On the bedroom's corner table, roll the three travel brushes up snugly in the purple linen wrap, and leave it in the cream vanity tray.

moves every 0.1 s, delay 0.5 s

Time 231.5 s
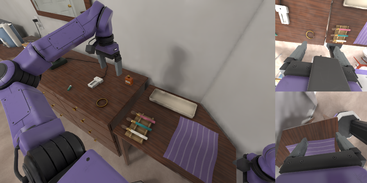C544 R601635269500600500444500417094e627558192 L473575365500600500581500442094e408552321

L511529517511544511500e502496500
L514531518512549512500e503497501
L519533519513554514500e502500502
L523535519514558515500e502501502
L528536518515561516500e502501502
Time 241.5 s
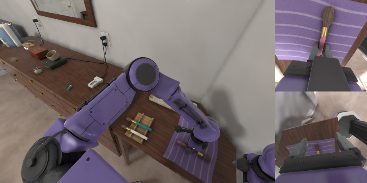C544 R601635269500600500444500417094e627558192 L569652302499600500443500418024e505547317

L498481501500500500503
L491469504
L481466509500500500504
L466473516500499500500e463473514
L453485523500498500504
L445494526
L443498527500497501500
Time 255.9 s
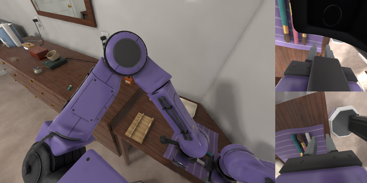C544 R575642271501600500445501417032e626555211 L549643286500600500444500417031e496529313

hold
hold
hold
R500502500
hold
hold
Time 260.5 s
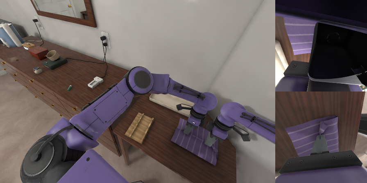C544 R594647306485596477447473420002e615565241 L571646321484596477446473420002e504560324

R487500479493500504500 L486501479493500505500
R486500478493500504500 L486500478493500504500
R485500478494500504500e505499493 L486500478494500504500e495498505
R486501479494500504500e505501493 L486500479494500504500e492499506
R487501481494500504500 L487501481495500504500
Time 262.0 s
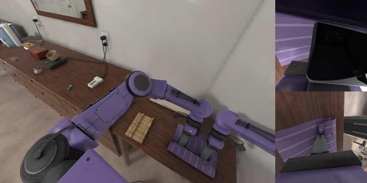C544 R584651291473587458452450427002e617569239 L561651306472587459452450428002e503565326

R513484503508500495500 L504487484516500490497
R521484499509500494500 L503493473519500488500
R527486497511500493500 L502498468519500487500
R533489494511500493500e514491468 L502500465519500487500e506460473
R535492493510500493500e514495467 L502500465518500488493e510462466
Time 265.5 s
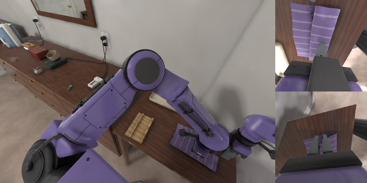C544 R605641290491599486446483418015e625561220 L572644297508599512443514419000e506536309

L499512500
L499516500500501500500
L501516502500501500500
L505511507
L510506514
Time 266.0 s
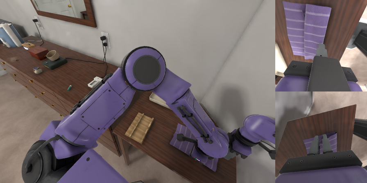C544 R605641290491599486446483418015e625561220 L570644293508599512443514419000e506534307

L515502522
L517503525
L518504526
L516503523
L510496515
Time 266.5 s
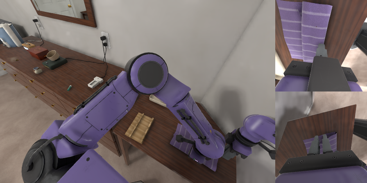C544 R605641290491599486446483418015e625561220 L571649294508599512442514420000e508538308

R500502501500500500503 L504489510499500501510
R496503509 L499486516494499504509e488504516
R490504520499500501503 L494490527489498508509e485517526
R483507535 L491497536485498511500
R480510545498500501500 L491501539483498512511
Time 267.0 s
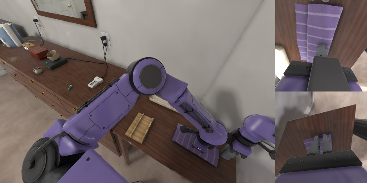C544 R605641290491599486446483418015e625561220 L578648305508599511442514420000e509543311

R481510543 L492503535484498510500
R484508534499500501500 L493502528487498508500
R490504519 L495501517493499505500
hold
hold
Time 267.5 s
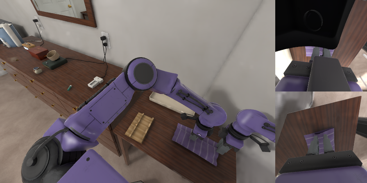C544 R601642298490598484446482418019e623561227 L576644315498600498443497418021e504548319

hold
hold
R502510503 L502510503
R504518505 L503519505
R504525505e497516507 L503525505
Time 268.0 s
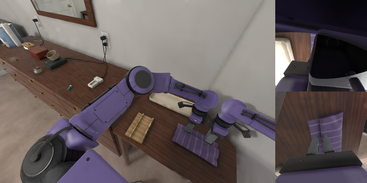C544 R596644309489598483446480418019e615564240 L574644324488598483445480419021e504558323

R502523503 L502523503
R500516501 L501516501500500500500
R500507500501500500509 L500508499500500500508
R499506498502500499500 L498505498502500499500
R499506497503500498509 L498505497504500498514
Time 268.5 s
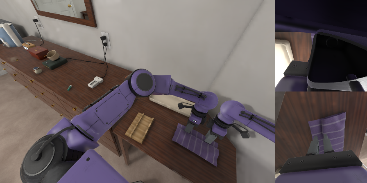C544 R597648310489598483446480418019e615565242 L575648325488598484445480419021e505561323

R498506496504500497500 L497506497505500497500
R498506495504500497507 L497506496505500497507
R497506494503500497500 L496505495504500498500
R498506495503500498506 L496505495502500499507
R498505495 L496505495501500499500
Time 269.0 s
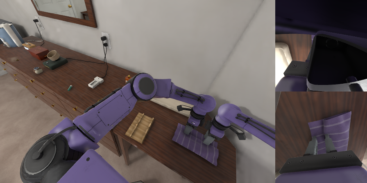C544 R597652311490598485446482418035e615569243 L576652326490598485445482418036e507564323

R498505495501500500506 L496505496501500499507
R497505495500500500500 L496505496
R498505495500500499508 L497505496501500500508
R497504495500500499500 L496504495e497498502
R498504495 L497504495501500500500
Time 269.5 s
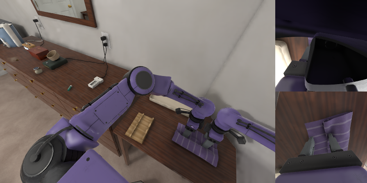C544 R596652310495600492445491417048e617567239 L574652324494600492445491417051e504558323

R498504496500500500500 L497504496500500500497
R499503497500500500492 L498503498500500500492
R501498500499500501500 L500497501499500501500
R502490501498500501490 L501490503499500501490
R503478498498500501490e502490494 L501480498499500501490
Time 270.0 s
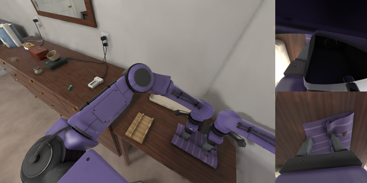C544 R595652308497600495445494417062e618566237 L573652322496600495444494417066e503555323

R503470488498500501492 L500474488500500500476
R504472470500500500500 L498480470504500498500
R507478454502500499500 L497490455508500495485
R508484444503500498500 L495499446511500494500
R508485441503500498500e517491437 L496501446511500493493e510467468
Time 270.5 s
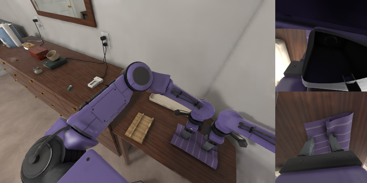C544 R595650307496600494445493417044e618564236 L572650322496600495445494417048e502554323

R507486442503500498500e513497436 L496501456509500494500
R507487445502500498500e509501436 L497501468506500495500
R506490455502500498500 L498501482
R504493467
R502497481
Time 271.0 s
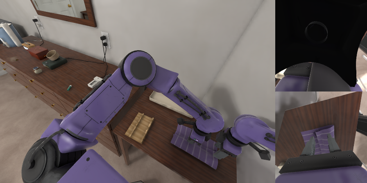C544 R597639291497600496445496417043e624557221 L571643306502600505445505417000e503542317

hold
hold
hold
hold
hold
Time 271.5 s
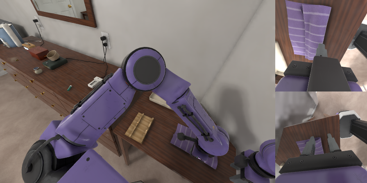C544 R600633271500600501445501417043e627558195 L570644295508599512445514418000e506535308

hold
L500507501500502500500
L500513501500503500500
L500517501
L501516501
L505511507
L510506515
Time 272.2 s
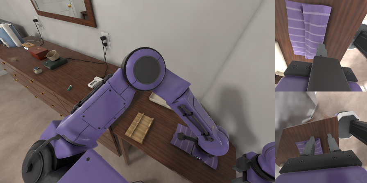C544 R600633269500600500445500417043e627558193 L570644295507599512445514418000e506535307

L515503523
L518503527
L519503529
L519504529
L517504527
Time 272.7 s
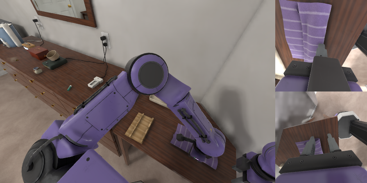C544 R600633269500600500445500417043e627558193 L571649296508599512443514419000e508538308

L515504523e502516507
L509497515e499507505
L502489505
L492484489
L483488475
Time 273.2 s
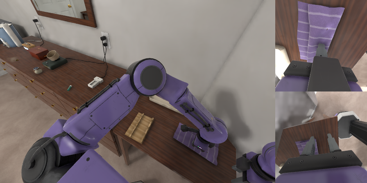C544 R600633269500600500445500417043e628558193 L579648307508599511443514419000e509544312

L480495471
L482499475
L489501485
hold
hold
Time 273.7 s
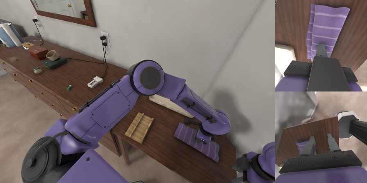C544 R600633269500600500445500417043e627558192 L582645311508599511443514419000e508545313

hold
L502506503500502500500
L503511506500503500500
L503516506e503512506
L502516504
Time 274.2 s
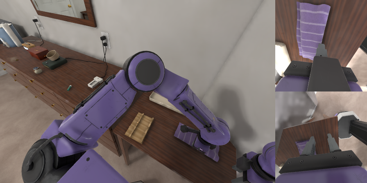C544 R600633269500600500445500417043e627558193 L576643302508599512443514419000e507538310

L504512506
L509506511
L513502517
L515503521
L517504524
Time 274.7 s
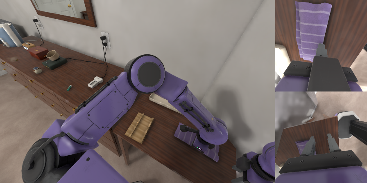C544 R600633269500600500445500417043e627558193 L576647304508599512441514421000e507541311

L517504524
L515504521
L513503518
L509496511
L504488505500501501532
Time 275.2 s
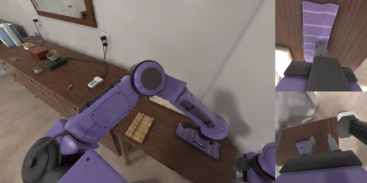C544 R600633269500600500445500417043e628558193 L581649310508599512441514421000e509546313

R500501500 L500485500498501502500
L498487498496500503540
L497494496494500504531
L498497497494500504540
L498499497494500504531
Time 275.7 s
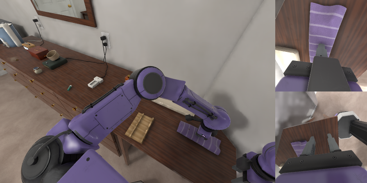C544 R600633269500600500445500417043e627558193 L587647318508599511441514421000e510552314

L498499497495500504500
L498500497496500503500
hold
hold
hold
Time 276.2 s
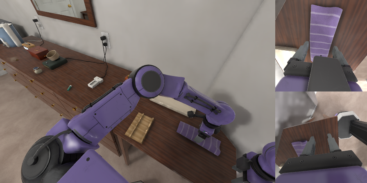C544 R600633269500600500445500417043e627558193 L586643317503600504440505420094e509551315

hold
hold
hold
hold
hold
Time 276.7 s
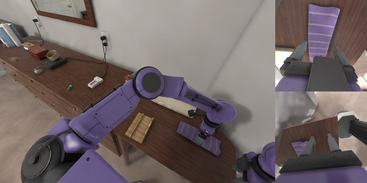C544 R600633269500600500445500417043e627558193 L586642316500600500440500420094e510553315

L500502502498499501469
L501504503496499503460
L502505504495499504460
L502506504494499505460
L502506505494499504500
L501508504495499504460
L500513503497500503460
L499517500498500501473
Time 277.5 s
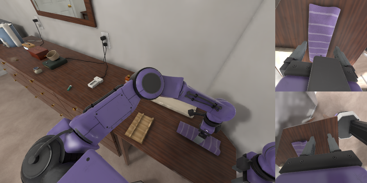C544 R600633269500600500445500417043e627558193 L586643317498600498440498420094e510555316

L496515495
L492508488e494494507
L486504482
L484504478
L483504476
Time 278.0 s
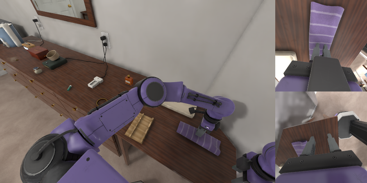C544 R600633269500600500445500417043e627558193 L587646318492599490442487420014e513563314

L482504476500500501500
L483504477
L486504481
L492496489
L497488497
